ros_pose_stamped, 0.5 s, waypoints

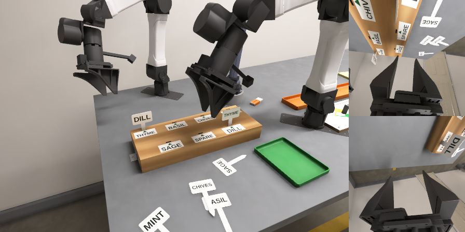R 338 -327 975, 40 25 -88, 22 91 36, 75. L 345 29 991, 49 -28 -83, 61 79 9, 41. Camera 801 178 1273, -74 -42 -53, -47 88 -4
right_pose: {position: {x: 0.3384, y: -0.3271, z: 0.9749}, orientation: {x: 0.146, y: 0.958, z: 0.160, w: 0.186}}
right_gripper: {position: 0.0750}
left_pose: {position: {x: 0.3448, y: 0.0288, z: 0.9913}, orientation: {x: 0.320, y: 0.901, z: -0.052, w: 0.290}}
left_gripper: {position: 0.0410}

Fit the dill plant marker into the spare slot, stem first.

left_pose: {position: {x: 0.3463, y: -0.1460, z: 1.0002}, orientation: {x: 0.352, y: 0.863, z: -0.120, w: 0.342}}
left_gripper: {position: 0.0320}
